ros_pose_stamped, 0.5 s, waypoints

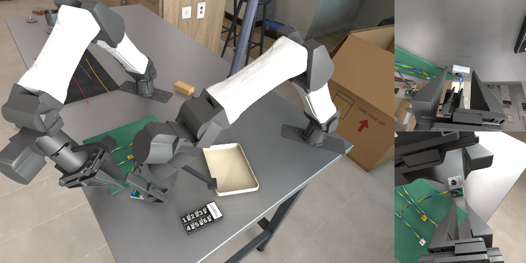R 463 -147 45, -11 59 -80, 98 20 1, 20. L 440 -77 16, 11 -57 -81, 98 19 -1, 54. Camera 736 92 533, -71 -19 -68, -33 94 9
right_pose: {position: {x: 0.4630, y: -0.1466, z: 0.0454}, orientation: {x: -0.600, y: -0.736, z: -0.202, w: 0.241}}
right_gripper: {position: 0.0204}
left_pose: {position: {x: 0.4400, y: -0.0765, z: 0.0157}, orientation: {x: 0.603, y: 0.737, z: -0.197, w: 0.234}}
left_gripper: {position: 0.0540}

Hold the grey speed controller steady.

right_pose: {position: {x: 0.4631, y: -0.1463, z: 0.0453}, orientation: {x: -0.600, y: -0.736, z: -0.202, w: 0.240}}
left_pose: {position: {x: 0.4404, y: -0.0770, z: 0.0147}, orientation: {x: 0.603, y: 0.736, z: -0.197, w: 0.236}}
left_gripper: {position: 0.0243}
